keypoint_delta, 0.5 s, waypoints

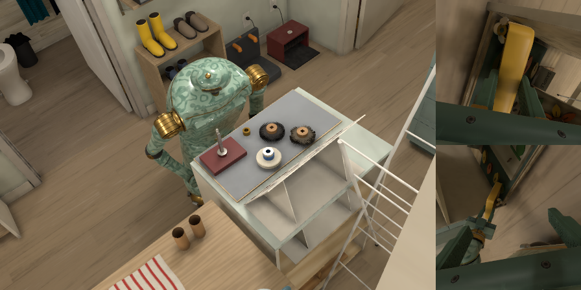R -234 1846 1212, 80 60 -6, -60 79 -8, 110. L 82 1958 1280, 51 74 -45, 56 -68 -47, 29. Base. Camera 2113, -12 76 64, 99 15 0

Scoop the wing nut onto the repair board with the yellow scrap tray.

L499500503493509504504495496 B500500500
